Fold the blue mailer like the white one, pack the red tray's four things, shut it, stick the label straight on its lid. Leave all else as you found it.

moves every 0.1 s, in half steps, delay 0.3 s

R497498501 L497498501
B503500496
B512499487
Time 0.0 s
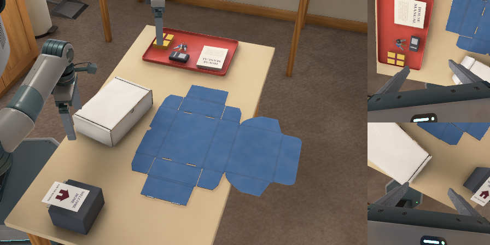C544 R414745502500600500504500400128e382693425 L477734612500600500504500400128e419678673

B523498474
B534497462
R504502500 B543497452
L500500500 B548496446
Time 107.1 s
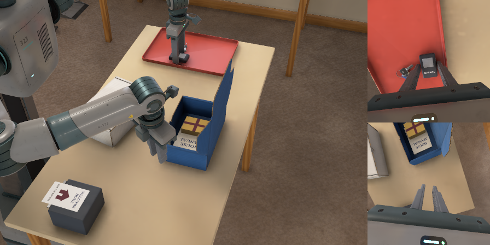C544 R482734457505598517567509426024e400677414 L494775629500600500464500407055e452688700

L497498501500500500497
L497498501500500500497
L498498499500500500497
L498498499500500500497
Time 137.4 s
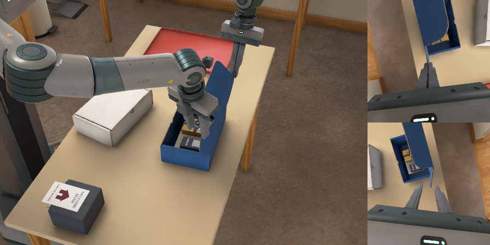C544 R510721469511597520576504435040e423637430 L542733546487597479407496537002e488647616

R515546507500496500500
R520562509499494502500
R520564509499494502500
R513544506
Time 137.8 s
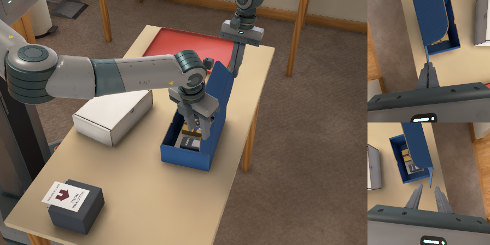C544 R511723469511597520576504436040e423638430 L542733546487597479407496537002e488648616

R505524504
hold
hold
hold
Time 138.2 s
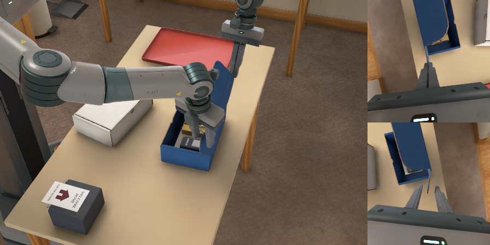C544 R514732470509598520578505438040e427645435 L542733546487597479407495537002e488648616

R499498502500500500460
hold
hold
hold
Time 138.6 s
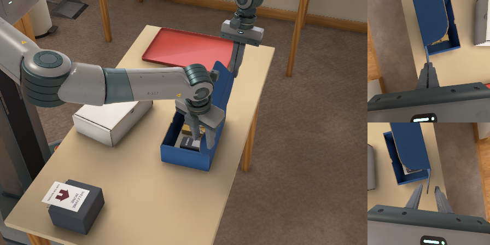C544 R514733470510598520578505438040e427645436 L542733546487597479407496537002e488648616

R495496502501504498500 L493498501500496500500
R490496507499518497500 L488498503500482500500
R485496513499534497500e489490486 L480498504501468498500
R481498518498544495500e488488483 L476498504501456498500
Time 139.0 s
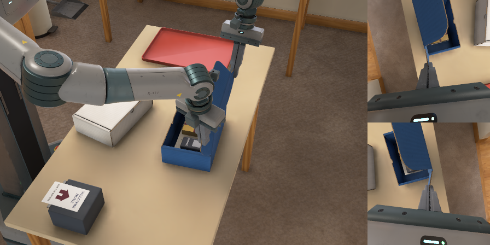C544 R514733470510598520578505438002e427645436 L542733546487597479407495537002e488648616

R480498520498548495500e488484483 L474498504501452498500
R482498520500548496500 L473498501501450498500
R482498520500550496500 L473498501500448500500
R484498521500550496500 L472498498500448500500
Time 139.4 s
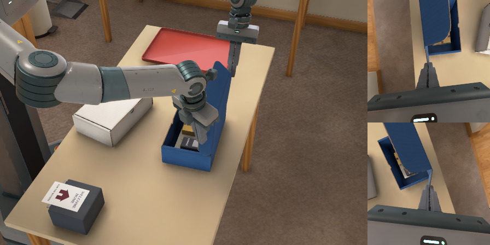C544 R512733472515598516566503425002e425644433 L539733546492597477402497520002e488647622

R485498524500550496500 L472498498500448500500
R485498524500550496500 L471500496500448500500
R487498525500548496500 L471500496500448500500
R488500525501548494500 L472500494500448500500
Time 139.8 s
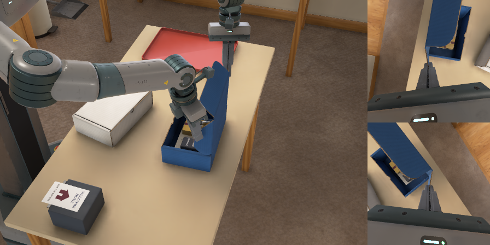C544 R510733475521597510544500410002e423641431 L536733546501597476400499492002e488645630

R493500525501548494500e515502516 L472500494500448500500e502492496
R493500525501550494500e514500517 L473500492500448500500e502490495
R495500526501550494500 L475500493500450500500
R495500526501548494500 L476500489500450500500
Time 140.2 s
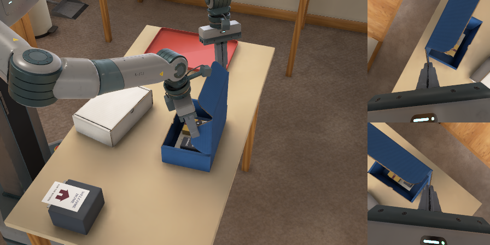C544 R508733478525597504518499402002e423641430 L532733546510597477407501464002e488643634

R497500525501548494500 L476500489499450502500
R497500525501548494500 L477500487497448501500
R497502525501546489500 L477500487497448501500
R492506523499540484500 L478500486497448501500
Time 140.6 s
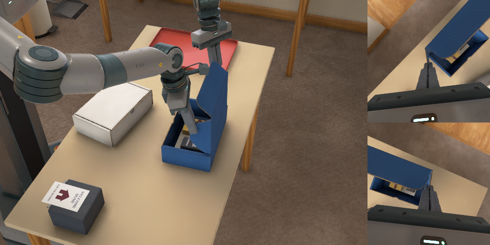C544 R507733482527596496490499401002e425641433 L528733544518596480420502440002e488641634

R485512519495530473500 L479500484497448501500e502508466
R475522515491518463500 L480498482497448501500e503506460
R466530511489508456500 L482498481497448501500e503506455
R462536511488502455500e472560485 L483496479497448503500
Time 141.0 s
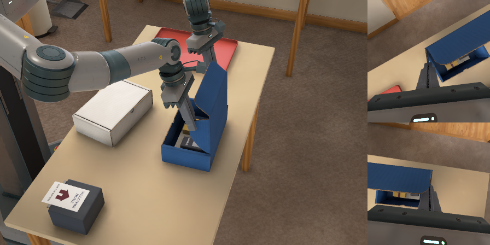C544 R507734485530595489466500406002e428643436 L526734542525596484440502420002e488642632

R463544509486500454500e472568489 L484496482493450501500
R465548510485500456500 L482500485491456496500
R466554511487498457500 L479504493488464488500
R467558509486500458500 L472514503488476477500
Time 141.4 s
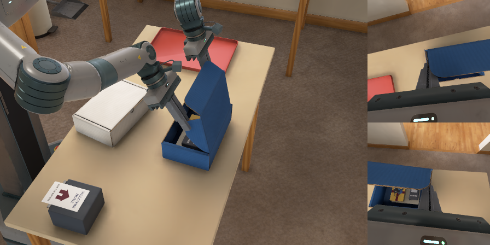C544 R503736487552584482461504408003e424648433 L523734539530595491465502406003e489643625

R471562506485500460500 L465520508486488467500
R473566505485500460500e474598528 L463528514487494461500
R476562504487500466500 L463532514486496458500
R482548501492500479500 L466534513486498458500
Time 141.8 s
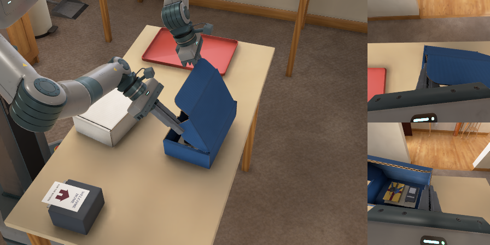C544 R498742488573564476463508407002e419662433 L520736537542590491482498402002e488646623

L469536510486498458500e479576503
R491522496 L470538508487498457500e475580493
R494512495499502506500 L473538505485500451500e471586487
L474540504485500447500
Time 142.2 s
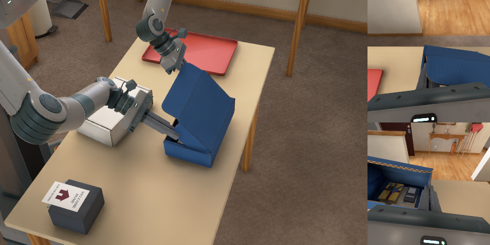C544 R496748490585545474466510407003e415676437 L515741539563576485482495402002e486656626

L477536503486500449500
L484524501491500463500
L491512500
hold
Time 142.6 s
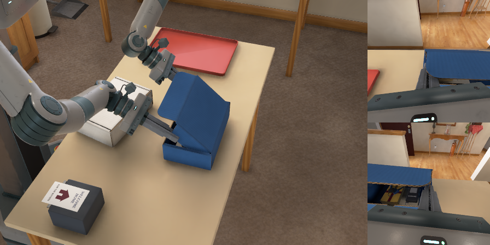C544 R495750489585545473465509407002e415678438 L511748540579558480481492402003e482669626

R498498499 L496502500498500495500
hold
L497502501
hold
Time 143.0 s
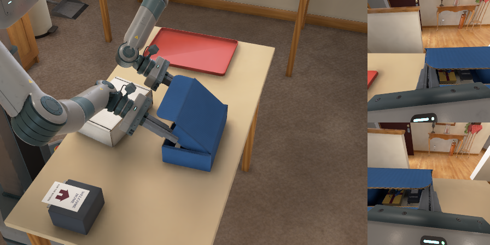C544 R495751489585545472465509407002e415678438 L510750540585548478480491402002e479677624

hold
hold
R499496502
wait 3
R497498501501500503510
hold
hold
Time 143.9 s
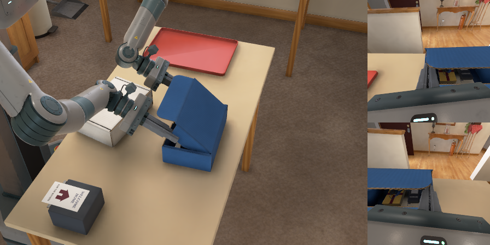C544 R495750489585545472465509407002e415678438 L510750540585548478480491402002e478677624

hold
R489492504
R462476511497498501500
R437460509495490506500e486476472
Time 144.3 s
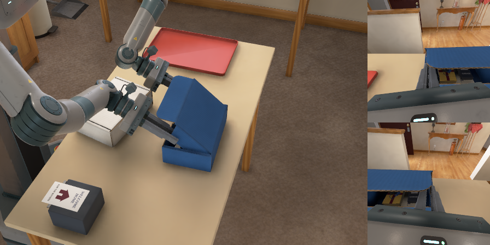C544 R495750489584546472465509407012e415678438 L510750540586547478480491402002e478678624

R427454486493478515500e472438437
R433456459491464524500e455396405
R443462432489452534500e436362385
R453464424487444543500e417352383
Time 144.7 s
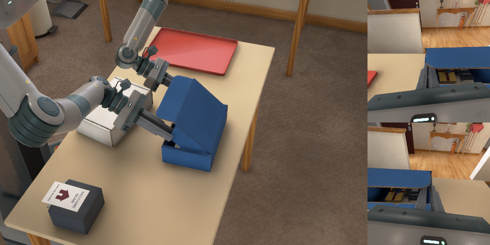C544 R490747490584547474467507406012e414677436 L510750540586546478480491402002e478678624

R470458436488440545500e421350403
R487448457490438546540e438358430
R504442477491440544540e466368458
R513438491492442542540e493374481
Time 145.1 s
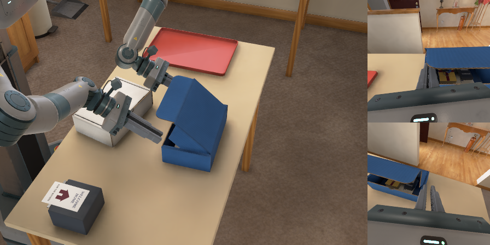C544 R481741480578561491492496400012e406659420 L510750540586546478480491402002e478678624

R516438499491448538525e525366507 Le501500498
R517442501492450536500e553350533
R516446503491454533500e575334558
R516454503493460530500
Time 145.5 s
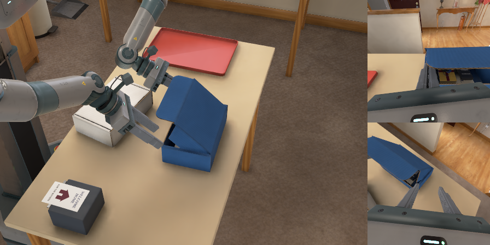C544 R481733476561579510526492404076e398638411 L510750540586546478480491402002e478678624

R517458501493466525500e577366581
R519464502492470523500e560410567
R521470512491468524500e545468545
R527478537490458531500e550530534
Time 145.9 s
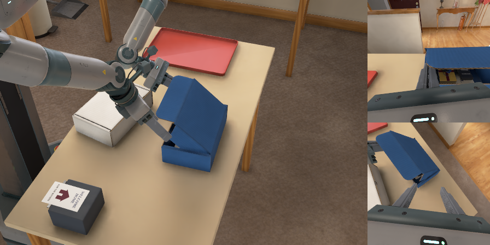C544 R484726476542589520550496414077e406614417 L510750540586546478480491402002e478678624

R533488563491448540500e569582540
R539496588491440544500e597594571
R543502603492438547500
R546506611490438546500
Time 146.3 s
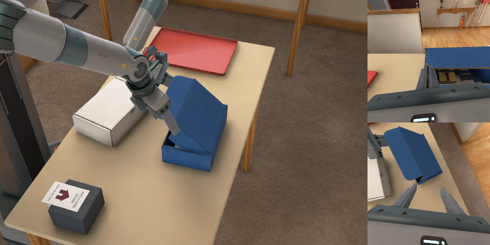C544 R489721478525595521566499425077e414604425 L510750540586546478480491402002e478678624

R546508611490438546500
R541512602490442542500
R532520589492450536500
R513534563494466523500e563570636
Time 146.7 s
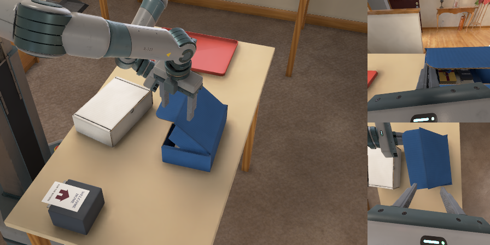C544 R496722493494598518585515450077e431617439 L510750540586546478480491402002e478678624

R495550540496480514500e532558585
R483560519e514546542
R479560508
R483544503
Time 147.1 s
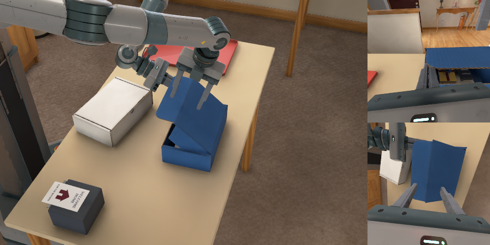C544 R501726506471595510591530472077e447629466 L510750540586546478480491402002e478678624

hold
hold
hold
hold
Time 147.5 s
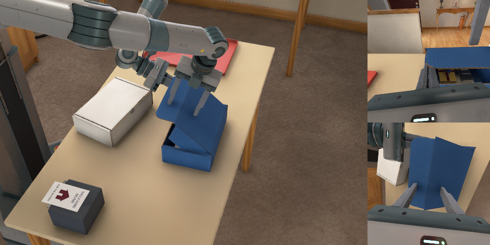C544 R499735508469595508591532474077e448635470 L510750540586546478480491402002e478678624

hold
hold
hold
R496500498
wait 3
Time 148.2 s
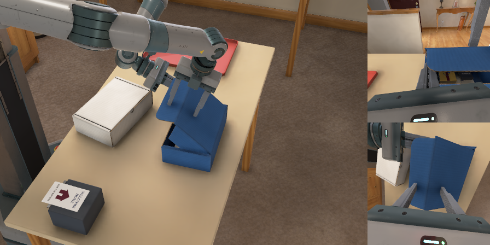C544 R499735508470595508591531474077e448636470 L510750540586546478480491402002e478678624

L497498501499500502510
hold
L498498499
hold
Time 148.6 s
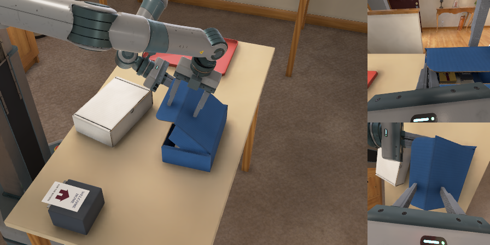C544 R499736508470595508591531474077e448636470 L510750540586546478480491402002e478678624

L488492501
L463476509503502499500e502494501
L443462524508506497500e505488513
L451462555513512495500e510472540
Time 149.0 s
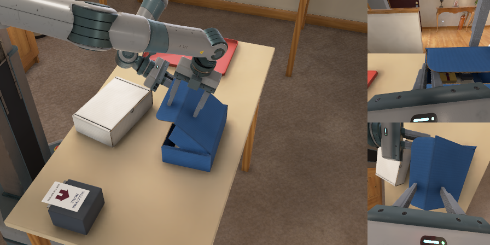C544 R499736508470595508591531474077e448636470 L510750541585547478480491402012e478677624

L476470586520518494500e513456572
L505482614526524492500e504454616
R497500501 L520490619531530494500e493452640
L525494595533538500500e486448641
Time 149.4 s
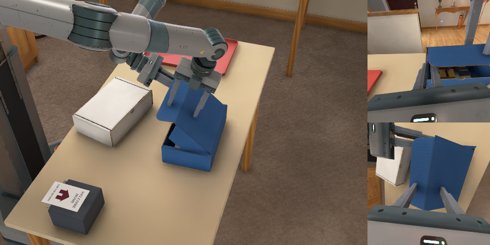C544 R499736508470595508591531474077e448636470 L503746544585547477477494403012e479676627

L523496561534546507540e489434620
L519498522535552514540e496426591
L516498494537558519540e506414560
L514500478539560525522e512412536
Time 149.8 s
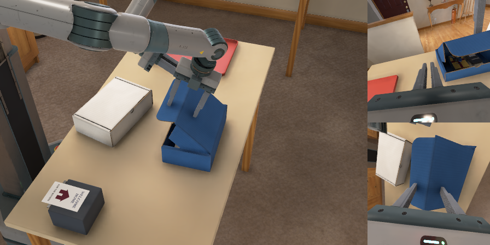C544 R499736508470595508591531474077e448636470 L505744561583549472463510408012e479668646

L512498473539562525500e517410516
L511498470539562526500e525404489
L511498470539562526500e530400468
L512498468539564526500e537392433
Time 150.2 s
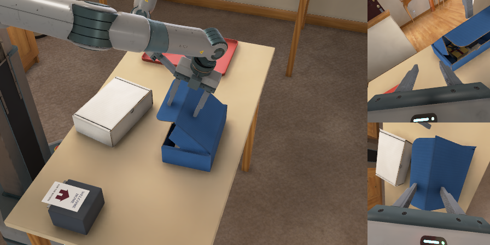C544 R499736508470595508591531474077e448636470 L508745563567563460436522427070e479656658

L510496469537560526500e543374401
L508494473530550520500e537376385
L507492479523538517500e529382379
L507494485520530514500e520398375
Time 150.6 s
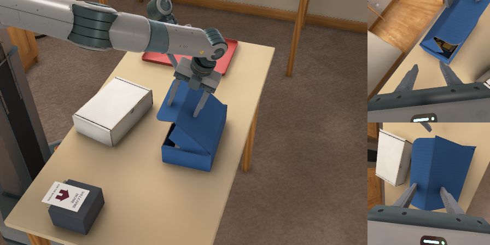C544 R499736508470595508591531474077e448636470 L511746559542580457412524458070e483641655

L507494490519526511500e512418387
L509496491519526511500e507444402
L509496489517526510500e505472427
L507498485517526510500e504496449
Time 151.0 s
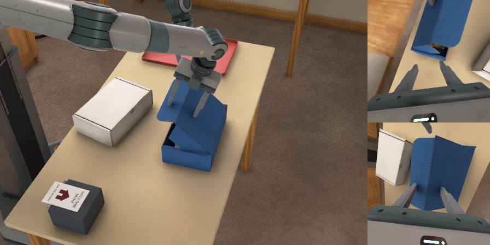C544 R499736508470595508591531474077e448636470 L512745555523589461403518485070e488623639

L502498486517526510500e504520471
L498500486518528513500e505548494
L501506478522534514500e506580496
Re504506511 L507516470523540517500e505604478
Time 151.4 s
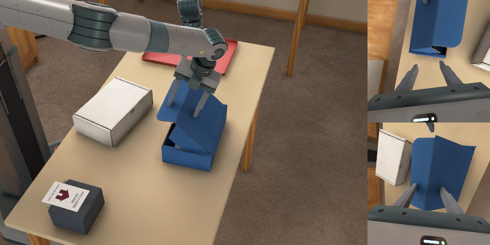C544 R499736508470595508591531474077e448636470 L515745553513594468401514500070e489616627

L515538458519534515500e502624457
L519562449e497626439
L515572458e494608447
L507568475
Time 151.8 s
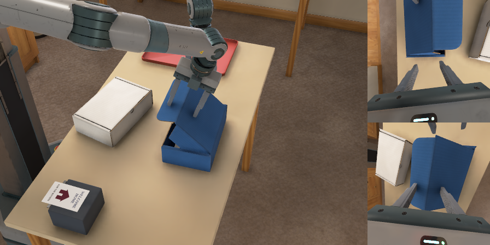C544 R499736508470595508591531474077e448635470 L516746550502597478402506518070e490625625

L502546490
L499524497501500498500
hold
hold
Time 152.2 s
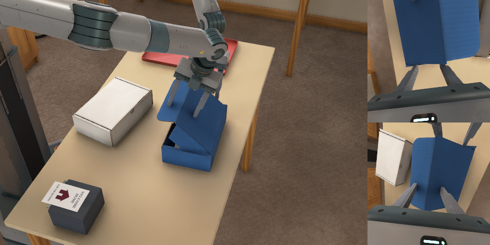C544 R499736508470595508591531474077e448635470 L519756544494598483404499528070e489641617

hold
hold
hold
hold
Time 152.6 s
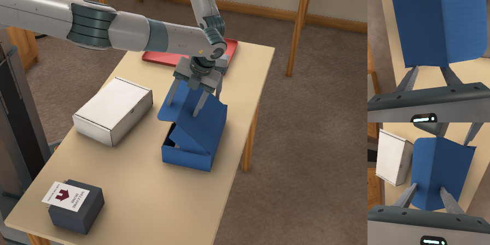C544 R498735508470595508591531474077e448636470 L519758543495598483404500527069e489643617

R496510500496500485500
R491520500490500469497
R487526500487500457500
R487526500487500452496e477464444 Le498516490
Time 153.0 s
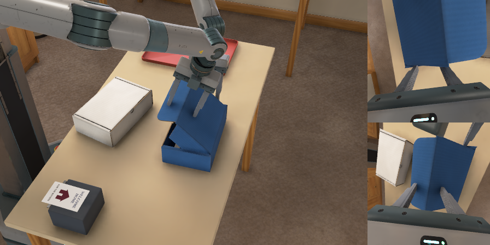C544 R498736508470595508591531474077e448636470 L519758543495598483404500527069e489643617

R490526502487500452500e479480451
R496524500488500453494e481498456
R500522500489500451500e484506464
R503520499487498450494e483524466 Le497514492
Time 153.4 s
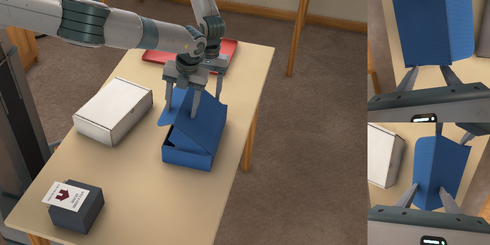C544 R497740508492600501596508472072e445629463 L519758543495598483404500527069e489643617

R504520500487498450500e485530471
R507518499486500449493
R510516498486500449500
R512514497486500449490
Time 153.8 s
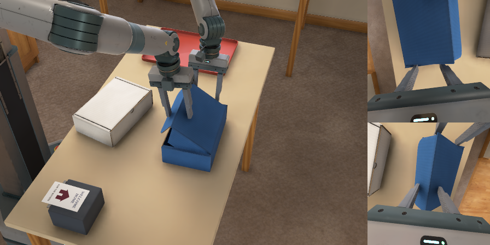C544 R496743508518598494594481473060e442629456 L519758543495598483404500527069e489644617

R510522498486500449492e491574496
R500532500487500452500e482604492
R495534502e482592492
R492530503497500488500e486564496
